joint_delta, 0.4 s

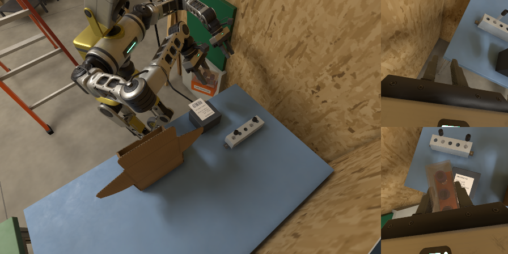R joints 107 16 -85 105 -107 97 92, 466 -13 1082, 58 -6 -82, -10 -100 0, 44. L joints 68 73 -62 119 -114 57 30, 512 266 1007, 69 -24 -68, -34 -94 0, 29. Torso joints 381. Base. Camera 600 -575 1656, -18 47 -86, 94 34 -1

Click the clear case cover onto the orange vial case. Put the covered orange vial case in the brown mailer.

R501500500500500501500490 L500501500501500500500500 B491500496
